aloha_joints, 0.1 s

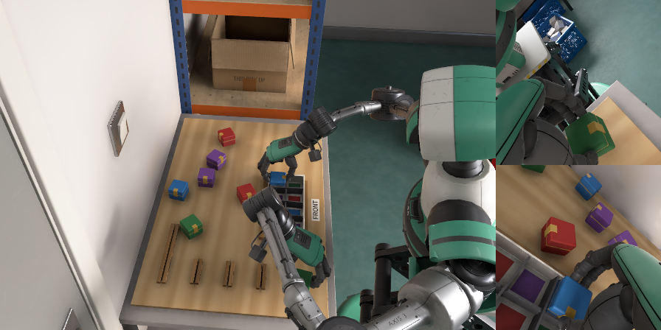R joints 50 57 -40 132 44 -85 48, 474 -166 52, 0 -1 -100, 99 16 0, 40, tips 16 19 124, 24 73 125, 7 73 125, -10 43 55, -22 42 51. L joints 108 51 -93 113 126 -108 -116, 355 175 97, 1 0 -100, 100 -5 1, 40, tips 15 -19 124, 24 -73 125, 6 -74 125, -10 -41 58, -21 -41 52. Torso joints 180. Base. Camera 345 778 1016, 16 -70 -70, -97 -23 1
[1.880, 0.887, -1.622, 1.966, 2.202, -1.888, -2.021, 0.41, 0.015, -0.019, 0.124, 0.024, -0.073, 0.125, 0.006, -0.074, 0.125, -0.010, -0.041, 0.058, -0.021, -0.041, 0.052, 0.878, 0.991, -0.698, 2.312, 0.772, -1.487, 0.833, 0.41, 0.016, 0.019, 0.124, 0.024, 0.073, 0.125, 0.007, 0.073, 0.125, -0.010, 0.043, 0.055, -0.022, 0.042, 0.051, 0.180, 0.000, 0.000, 0.000]

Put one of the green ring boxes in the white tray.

[1.872, 0.832, -1.606, 1.922, 2.244, -1.807, -1.880, 0.26, 0.016, -0.031, 0.122, 0.023, -0.068, 0.124, 0.006, -0.068, 0.124, -0.010, -0.041, 0.058, -0.021, -0.041, 0.052, 0.874, 0.992, -0.699, 2.310, 0.770, -1.482, 0.832, 0.27, 0.016, 0.020, 0.124, 0.024, 0.073, 0.125, 0.007, 0.073, 0.125, -0.010, 0.043, 0.056, -0.022, 0.042, 0.051, 0.180, 0.000, 0.000, 0.000]
